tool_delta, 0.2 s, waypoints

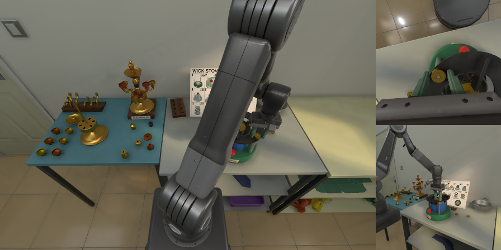R 314 601 477, 0 100 -1, -99 0 13, 38. Base. Head 0 48. Camera 1575, 0 74 67, 100 0 0

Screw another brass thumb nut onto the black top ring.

R497498487500500499500 B500500500
